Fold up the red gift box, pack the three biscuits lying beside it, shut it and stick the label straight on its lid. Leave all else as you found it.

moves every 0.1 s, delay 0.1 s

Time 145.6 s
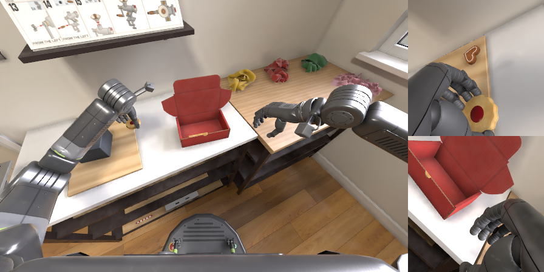C553 R555596330493599508438489578040t515520625i521574626m504574626r488575622l473577609e634562259 L430609350500600500567500426049t515486624i521422625m504421625r487429621l472426609e395592280

L553495477499520500500e514505510
L553496482499520500500e519506513
L554496487500520499500e523505515
L555496494500517499500e530504520
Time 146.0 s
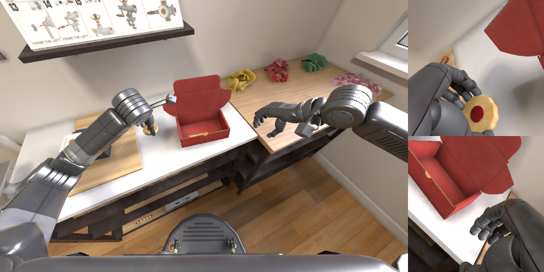C553 R555596330493599508438489578040t515520625i521574626m504574626r488575622l473577609e634562259 L451608341499600500543500410049t515486624i521422625m504421625r487429621l472426609e400594284

L554495501500512499500e537501524
L554494507500506500500e543497527
L554491512e545489529
L554489516e547485528
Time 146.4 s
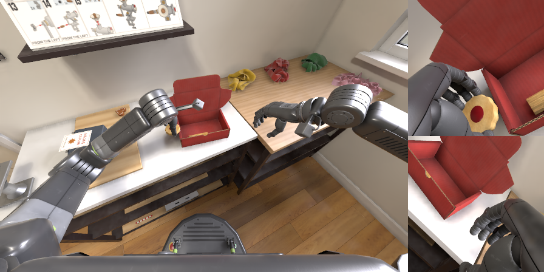C553 R555596330493599508438489578040t515520625i521574626m504574626r488575622l473577609e634562259 L477605342499600500526500403049t515486624i521422625m504421625r487429621l472426609e420593296

L553489518500500499500e545479526
L552492520e539470524
L551497521e535463523
L547509521e531466518
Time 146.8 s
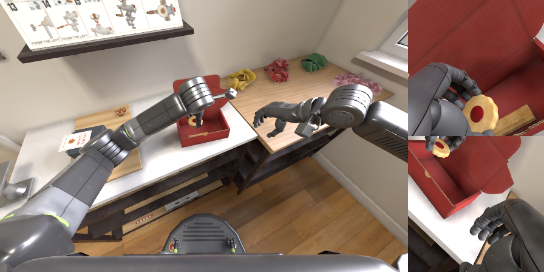C553 R554596330493599508438489578040t515520625i521574626m504574626r488575622l473577609e633562259 L497602348499600499526500403049t515486624i521422625m504421625r487429621l472426609e433585304

L539523519e529480510
L525538515e520501500
L512548509e511517494
L502545503e503520492
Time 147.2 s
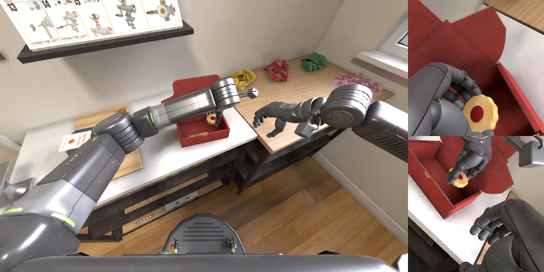C553 R554596330493599508438489578040t515520625i521574626m504574626r488575622l473577609e633562259 L514614357499600499526500403049t515486624i521422625m504421625r487429621l472426609e445579308

L499534500
L498521499
L499514499
L499507499
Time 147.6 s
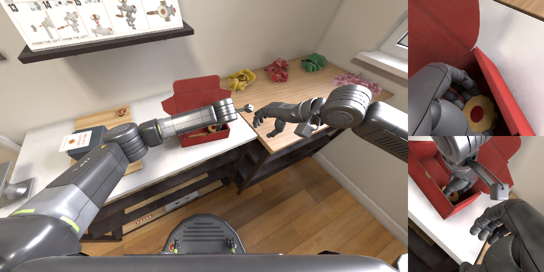C553 R554596330493599508438489578040t515520625i521574626m504574626r488575622l473577609e633562259 L514627358500600500526500403049t515486624i521422625m504421625r487429621l472426609e446584306

L499503499t499491499i500505499m501503499
Lt500497500i500502500m500501500
Lt500501500i500499500m500499500r500499500l500499500
Lt501501500i500499500r500498500l500498500
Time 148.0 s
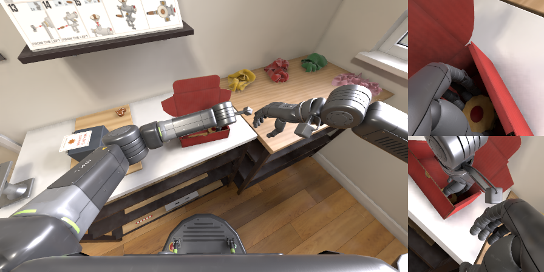C553 R554596330493599508438489578040t515520625i521574626m504574626r488575622l473577609e633562259 L514629358500600500526500403050t515487624i521422625m504421625r487429621l472426609e446585306

Lt500502500i500498500m500498500r500497500l500497500
Lt500502500i500498500m500498500r500497500l500497500
Lt500504500i500495500m500496500r500494500l500494500
Lt500503500i500496500r500490500l501493500
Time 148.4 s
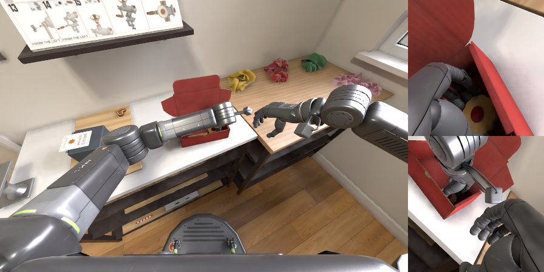C553 R554596330493599508438489578040t515520625i521574626m504574626r488575622l473577609e633562259 L514629358500600500526500403054t515489624i521420625m504419625r487426621l472423609e446585306

Lt500501500l500491500
hold
Lr500498500
hold
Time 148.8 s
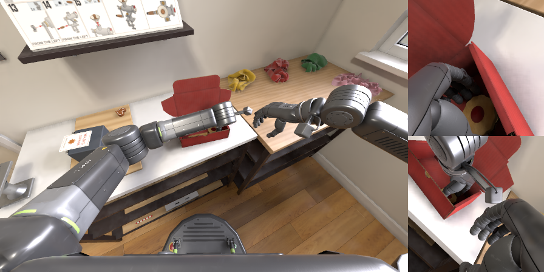C553 R554596330493599508438489578040t515520625i521574626m504574626r488575622l473577609e633562259 L514628358500600500526500403060t515491624i521416625m504416625r487415621l472413609e446585306

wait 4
L498499498
hold
hold
hold
L499484499
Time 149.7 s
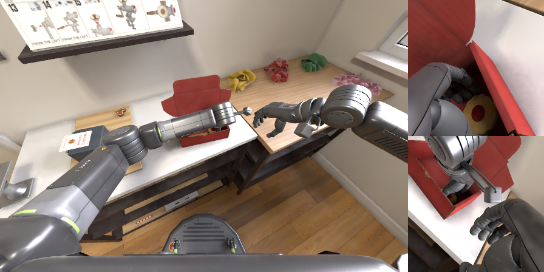C553 R554596330493599508438489578040t515520625i521574626m504574626r488575622l473577609e633562259 L514629357500600500526500403060t515491624i521416625m504416625r487415621l472413609e445585306

L499468499
L500452498
L497449495t500503500i500497500m500497500r500497500l500498500e499476510
L481464485t500506500i500494500m500494500r500494500l500495499e480479507
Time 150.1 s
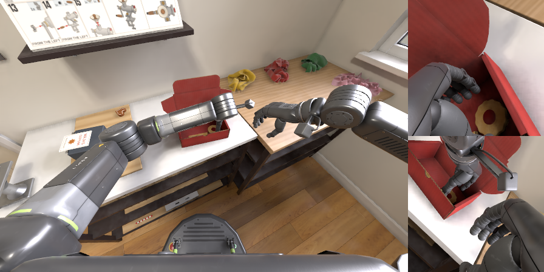C553 R554596330493599508438489578040t515520625i521574626m504574626r488575622l473577609e633562259 L514615357500600500526500403060t515491624i521416625m504416625r487415621l472413609e445578309

L461483476e457480504
L451496469e446485498
L449497467e448492492
L451497467e452500487
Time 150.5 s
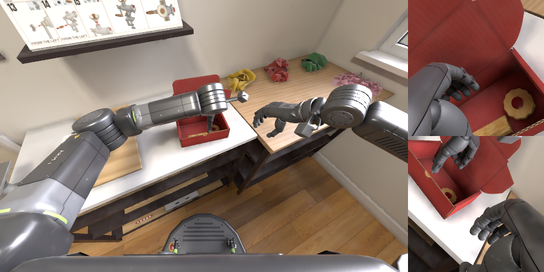C553 R554596329493599508438489578040t515520625i521574626m504574626r488575622l473577609e633562259 L502608349500600501526501403071t515496624i521410625m504410625r487410621l472408608e431572309

L451497469e451495484
L448499474e448487481
L446499481e447487475
L444501491e448492469
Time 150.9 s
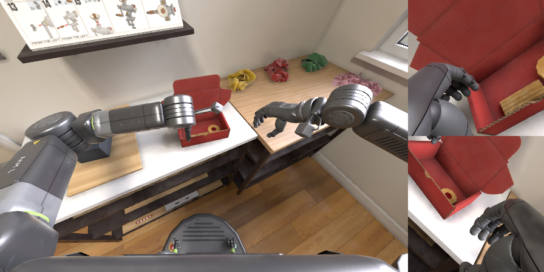C553 R554596330493599508438489578040t515520625i521574626m504574626r488575622l473577609e634562259 L482607337500600501526501403071t515497624i521410625m504410625r487410621l472408608e410570303

L443502502e451494465
L445504514e457493466
L448504523e466497468
L451504529
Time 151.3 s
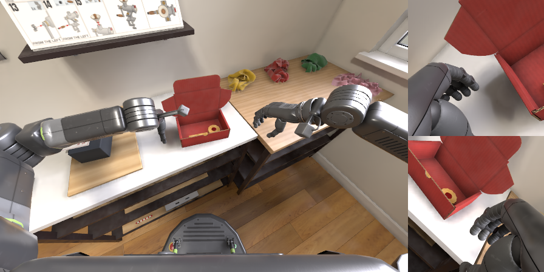C553 R555596330493599508438489578040t515520625i521574626m504574626r488575622l473577609e634562259 L459608337500600500526500403071t515497624i521410625m504410625r487410621l472408608e390567289

L453505531
L454505532
L454505533
L454505534501501500500
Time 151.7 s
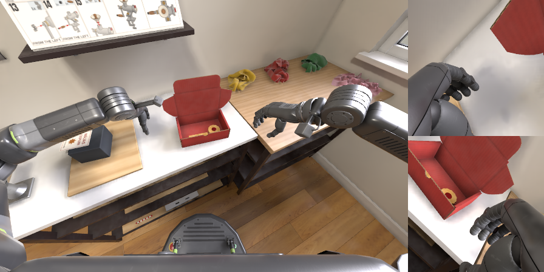C553 R555596330493599508438489578040t515520625i521574626m504574626r488575622l473577609e634562259 L437610352500600500526499403071t515497624i521410625m504410625r487410621l472408608e380565278

L454505534500502500500
L455505534501503500500
L456504535501504500500
L457505536501505501500e503497506
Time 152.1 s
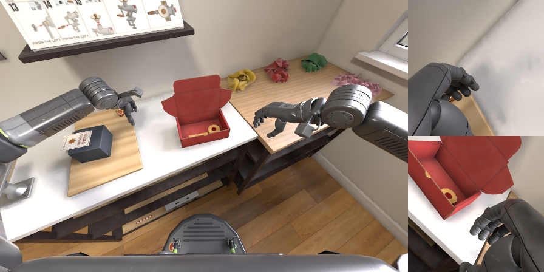C553 R555596330493599508438489578040t515520625i521574626m504574626r488575622l473577609e634562259 L421613364500600499523499403071t515497624i521410625m504410625r487410621l472408608e379565277

L458504536501506501500
L458504536501506500500
L460503534501505500500
L476502521501503500500
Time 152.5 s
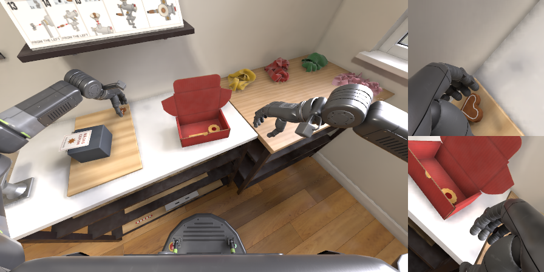C553 R555596330493599508438489578040t515520625i521574626m504574626r488575622l473577609e634562259 L400615381500600500514500401071t515497624i521410625m504410625r487410621l472408608e383564282

L492500508
hold
hold
hold
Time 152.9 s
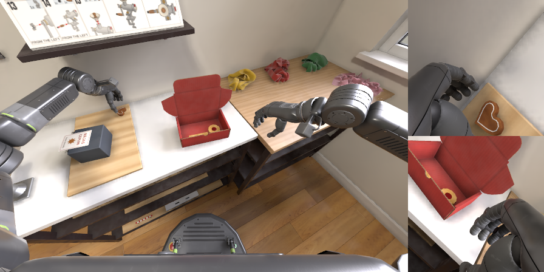C553 R555596329493599508438489578040t515520625i521574626m504574626r488575622l473577609e634562259 L396616385500600500512500401071t515497624i521410625m504410625r487410621l472408608e384565283

hold
hold
L501499500
L502499500
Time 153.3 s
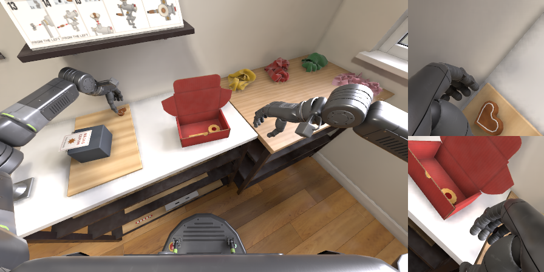C553 R555596330493599508438489578040t515520625i521574626m504574626r488575622l473577609e634562259 L396616385500600500512500401071t515497624i521410625m504410625r487410621l472408608e384565283

L501499499
hold
hold
hold
L499510500500501500500
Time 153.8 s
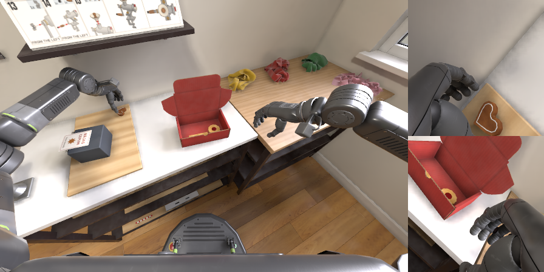C553 R555596329493599508438489578040t515520625i521574626m504574626r488575622l473577609e634562259 L397616385500600500512500401071t515497624i521410625m504410625r487410621l472408608e384565284

L498521500500502500500
L498524499
L499517499500501500500t500497500i500502500m500503500r500503500l500505501
L500512499t500495500i500505500m500505500r500505500
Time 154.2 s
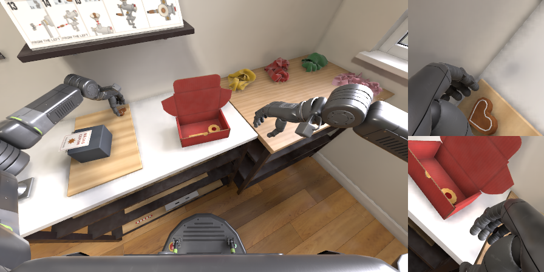C553 R555596330493599508438489578040t515520625i521574626m504574626r488575622l473577609e634562259 L396623385500600500511500401071t515497624i521410625m504410625r487410621l472408608e385568284

L501507499t500495500
Lt500496500i500501500m500501500
L500500499t500492500i500503500m500502500
Lt501488500i500506500m501504500
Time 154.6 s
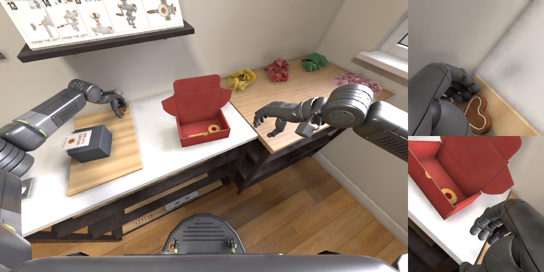C553 R555596329493599508438489578040t515520625i521574626m504574626r488575622l473577609e634562259 L396626385500600500510500401062t515492624i521414625m503414625r487414621l473413609e386569284

Lt501488499i500507500r500506500l500505500
Lt501489499i500506500m500505500r500507500l500507500
Lt500491499i500507500m500505500r500508500l500507500
Lt500491499i499509499m500505500r500505500l500505500
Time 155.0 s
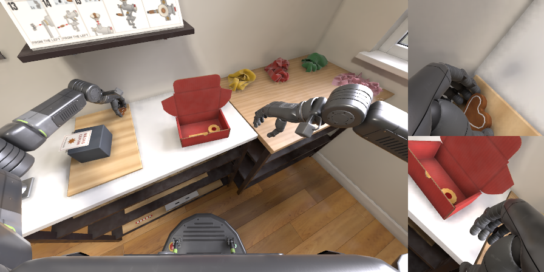C553 R555596330493599508438489578040t515520625i521574626m504574626r488575622l473577609e634562259 L396626386500600500510500401050t515484624i521418626m504418625r487420621l473419609e386569284

L500498499r500504500
L500495499l500502500
L500490499t501489499
L500484499
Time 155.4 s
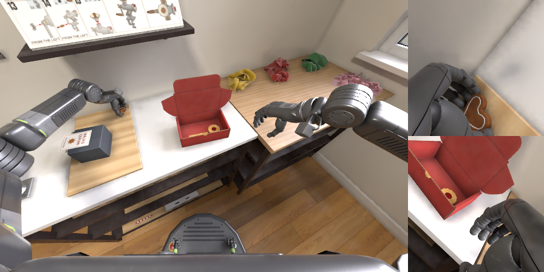C553 R555596329493599508438489578040t515520625i521574626m504574626r488575622l473577609e634562259 L396625385500600500510500401050t515484624i521419625m504420625r487425621l473423609e386569284

L500479499
L501475499e497488500
L501478499
L500488499
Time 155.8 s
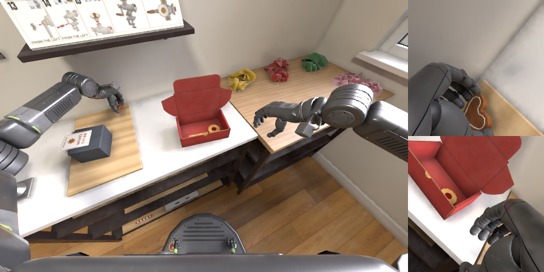C553 R555596330493599508438489578040t515520625i521574626m504574626r488575622l473577609e634562259 L396617385500600500510500401049t515484625i521419625m504420625r487425621l473423609e385565284

hold
hold
hold
L500498499
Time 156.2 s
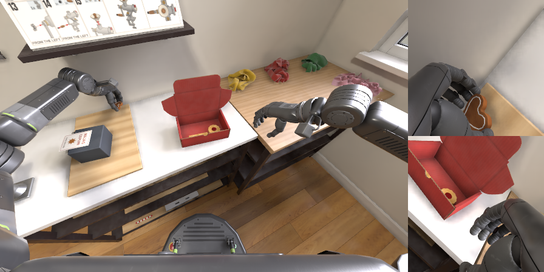C553 R555596330493599508438489578040t515520625i521574626m504574626r488575622l473577609e634562259 L396616385500600500510500401049t515484625i521419625m504420625r487425621l473423609e385565284

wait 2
L500497499
hold
L500498499
hold
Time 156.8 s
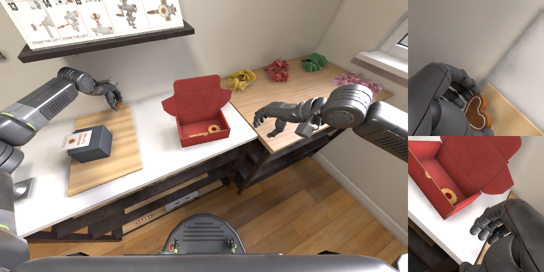C553 R555596330493599508438489578040t515520625i521574626m504574626r488575622l473577609e634562259 L396616385500600500510500401049t515484625i521419625m504420625r487425621l473423609e384565284

hold
L516496485500507501500
L533494470501515501500
L542492462501519501500
L541492462500519501500
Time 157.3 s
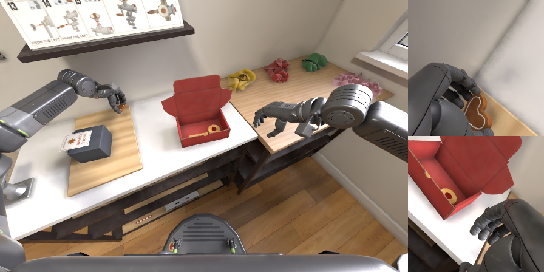C553 R555596329493599508438489578040t515520625i521574626m504574626r488575622l473577609e634562259 L406614376499600501494501400049t515484625i521419625m504420625r487425621l473423609e379564277

L542492463500520501500
L542493463500520500500
L541493463500519500500e491494486
L540492462500518500500
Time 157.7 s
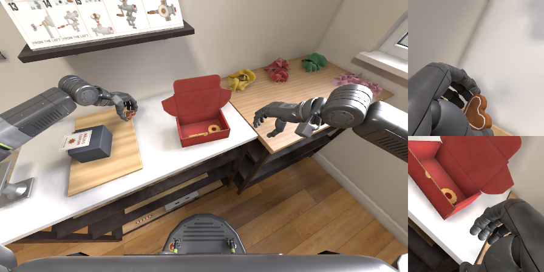C553 R555596330493599508438489578040t515520625i521574626m504574626r488575622l473577609e634562259 L421612363498600502470501405049t515484625i521419625m504420625r487425621l473423609e376564272

L539491460500517501500
L539491459500517501500
L539491461501518501500
L540492463500518500500
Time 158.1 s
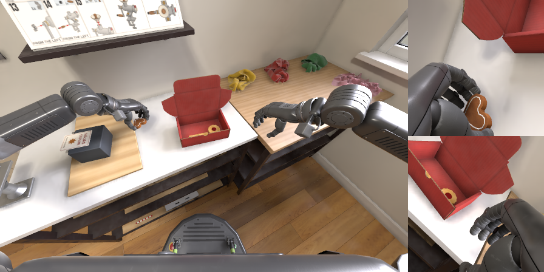C553 R555596330493599508438489578040t515520625i521574626m504574626r488575622l473577609e634562259 L439608346497600504445502417049t515484625i521419625m504420625r487425621l473423609e373562267

L542493467500518500500
L544494474500519501500
L545495485500519501500e513502524
L546496496500519501500
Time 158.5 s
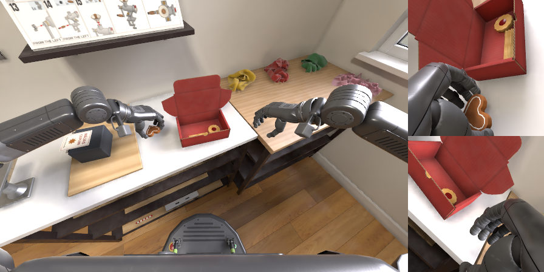C553 R555596330493599508438489578040t515520625i521574626m504574626r488575622l473577609e634562259 L457606335497600506425501434049t515484625i521419625m504420625r487425621l473423609e376563273

L547495509501518500500
L548494520501517500500
L546494527500516500500
L544497530500515501500
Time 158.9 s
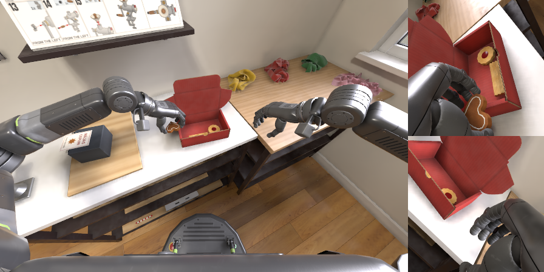C553 R555596330493599508438489578040t515520625i521574626m504574626r488575622l473577609e634562259 L474604340497600507412501452049t515484625i521419625m504420625r487425621l473423609e385564285

L539507529501516501500
L533518526502516500500
L521534518501510500500e526515513
L509544509501504500500e514518504
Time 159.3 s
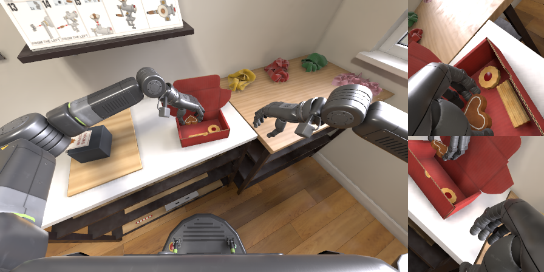C553 R554596330493599508438489578040t515520625i521574626m504574626r488575622l473577609e633562259 L489609352498600508404500473049t515484625i521419625m504420625r487425621l473423609e402567299

L502542503
L499532500
L499519499
L499513499
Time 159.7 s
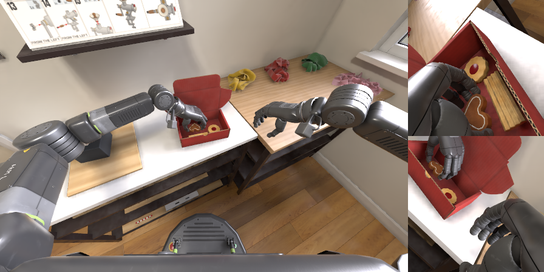C553 R555596329493599508438489578040t515520625i521574626m504574626r488575622l473577609e634562259 L491626353498600508403500475049t515484625i521419625m504420625r487425621l473423609e406575299

L499507500
L499503499t500492499i500505500
Lt500497500i500502500m500501500
L499499499t500501500i500499500m500499500r500499500l500499500
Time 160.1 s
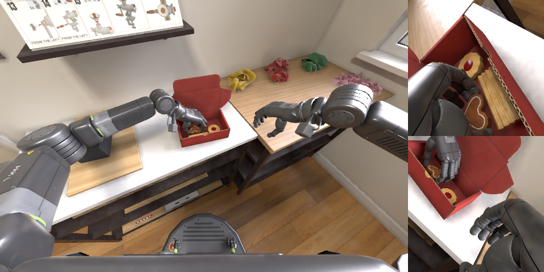C553 R555596329493599508438489578040t515520625i521574626m504574626r488575622l473577609e634562259 L491628353498600508403500475050t515484625i521419625m504420625r487425621l473423609e406576299

Lt500501500i500499500m500499500r500498500l500498500
Lt500502500i500498500m500498500r500497500l500497500
Lt500502500i500498500m500497500r500497500l500497500
Lt500506500i500495500m500495500r500494500l500494500
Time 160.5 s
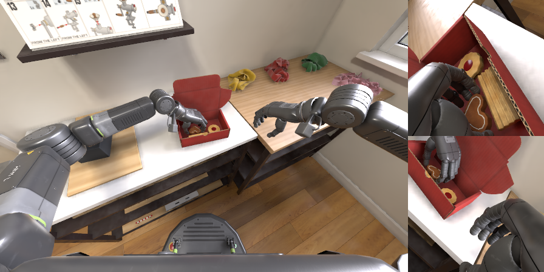C553 R555596329493599508438489578040t515520625i521574626m504574626r488575622l473577609e634562259 L491628353498600508403500475054t515486625i521417625m504418626r487423621l473420609e406576299

Li500497500m500497500r500492500l500494500
Li500499500l500496500
Li500502500l500498500
Ll500498500
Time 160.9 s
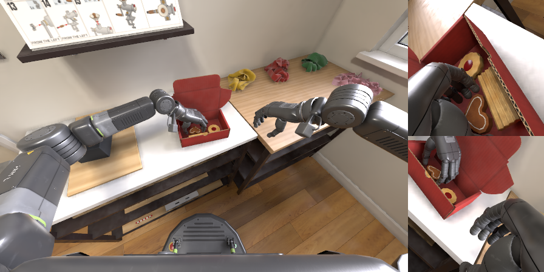C553 R555596329493599508438489578040t515520625i521574626m504574626r488575622l473577609e634562259 L491628353498600508403500475062t515492625i521415625m504415626r487415621l473413609e406576299

Li500501500
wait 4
L499499499
L498500499
hold
hold
hold
L500484499
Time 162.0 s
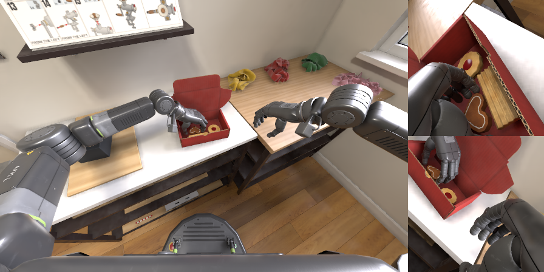C553 R555596329493599508438489578040t515520625i521574626m504574626r488575622l473577609e634562259 L491628353498600508403500474062t515492625i521415625m504415626r487415621l473412609e406576298

L500468499
L500453498
L497450495500499500500t500498500i500503500m500503500r500503500l500503500e493475503
L483459489500493498500t500493500i500508500m500509500r500509500l500509500
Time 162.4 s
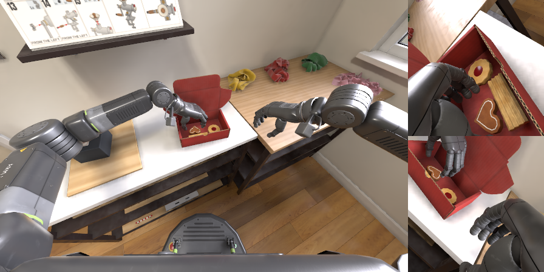C553 R555596329493599508438489578040t515520625i521574626m504574626r488575622l473577609e634562259 L491615353498600509403500474062t515492625i521415625m504415626r487415621l473412609e404569300

L466476482499486497500t500489500i500512500m500512500r500512500l500512500
L456487478499482496500t500489500i500511500m500512500r500511500l500511500
L456487477499482496500t500491500i500505500m500506500r500505500l500505500
L458488478499482496500t500497500i500503500m500503500r500503500l500503500
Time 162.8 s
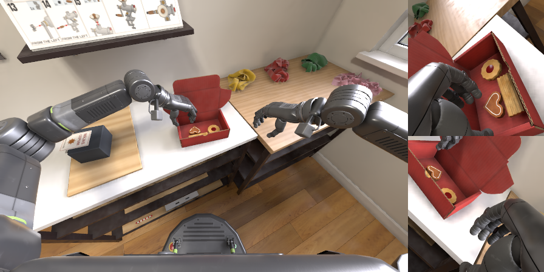C553 R554596330493599508438489578040t515520625i521574626m504574626r488575622l473577609e634562259 L480605347500600508409503459041t515482625i521426625m504426626r487426622l473425609e393566292

L457487478499482496500i500501500
L458487478500482497500t500497499i500504499m500502499
L458487478499482497500t500498500i500501500m500501500
L458488478499483496500
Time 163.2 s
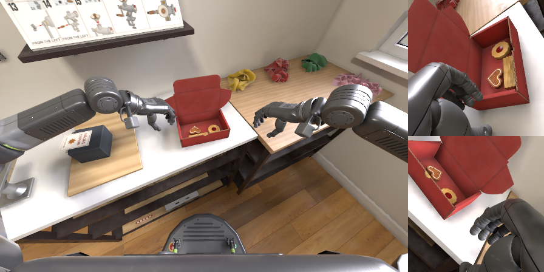C553 R555596330493599508438489578040t515520625i521574626m504574626r488575622l473577609e634562259 L462600338504600508423508437034t515478625i521430625m504430625r487429622l473427609e378563275

L460488480499484496500m500499500
L475493487499490498500
L491497495
hold
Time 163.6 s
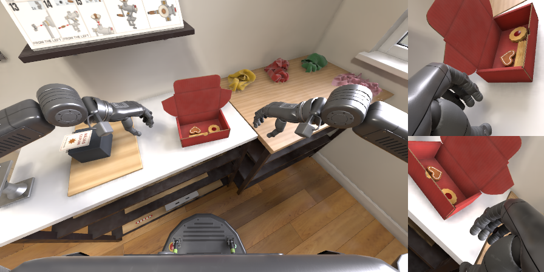C553 R555596330493599508438489578040t515520625i521574626m504574626r488575622l473577609e634562259 L448596331507599508439511422032t515477625i521430625m504430625r487429622l473427609e369558259

hold
L500499500
B500496505
B500485517
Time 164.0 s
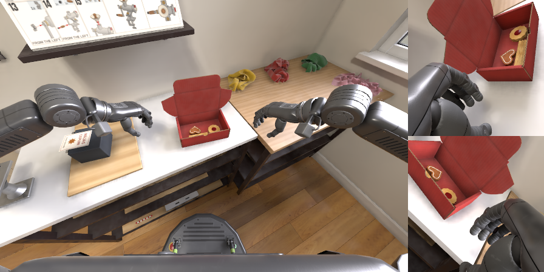C553 R555596330493599508438489578040t515520625i521574626m504574626r488575622l473577609e634562259 L447596331507599508439510422032t515477625i521430625m504429625r487429622l473427609e369558258

B501469535
B503456550
B504448558
B504449557
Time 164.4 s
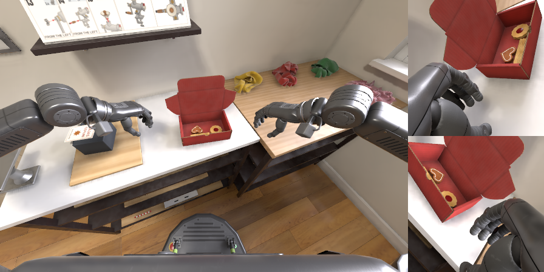C553 R556596330493599509438489578040t515520625i521574626m504574626r488575622l473577609e638562262 L449596331507599508439510422032t515477625i521430625m504429625r487429622l473427609e373558257

B503455551
B502467538
B501483520
hold
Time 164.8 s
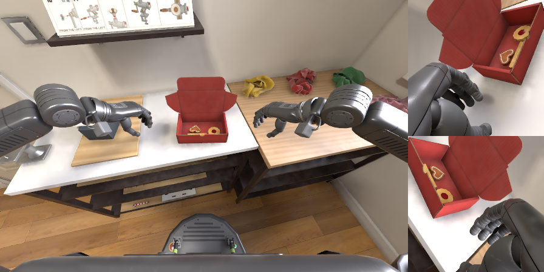C553 R554596330493599508438489578040t515520625i521574626m504574626r488575622l473577609e632562260 L446596331506600508439510422032t515477625i521430625m504429625r487429622l473427609e367558258

hold
hold
hold
hold
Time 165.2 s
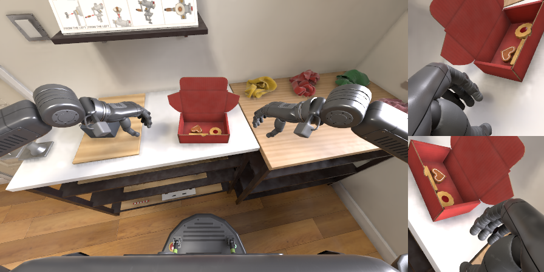C553 R555596330494599508438489578040t515520625i521574626m504574626r488575622l473577609e635562259 L447596331507599508439510422032t515477625i521430625m504429625r487429622l473427609e370558258

hold
hold
hold
R498497502501501500500t500502500i500498500m500498500r500498500l500498500 L501500500500501500500
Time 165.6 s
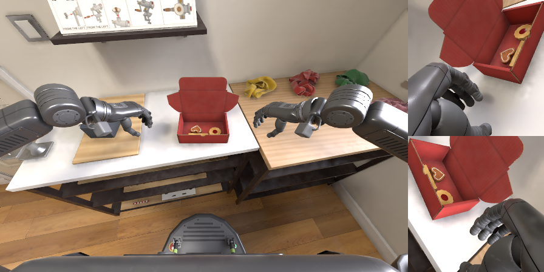C553 R555596330493599508438489578040t515520625i521574626m504574626r488575622l473577609e634562259 L447596331506599508439510422032t515477625i521430625m504429625r487429622l473427609e369558259

R491487513504507501500 L510501505500507501500
R483475525507513502500 L520502509499514502500
R479468533508517503500 L526503513498517502500
R479466536509518503500 L527503514498517502500
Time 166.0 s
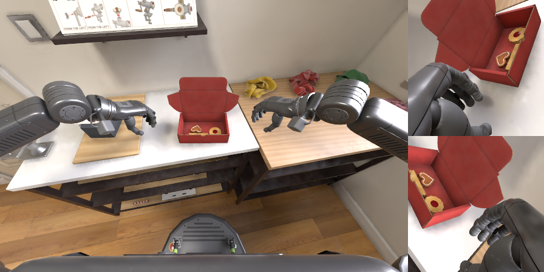C553 R551591335493599514446484582036t515521625i521572626m504573626r488573622l473575609e631564265 L451597333506600507431509428032t515477625i521430625m504429625r487429622l473427609e371560264

R479465536509518503500 L527502513499517502500
R479466534509517503500 L527501512499517502500
R477468531509517503500 L525503511499518502500
R475471529509517503500 L522505511499518502500
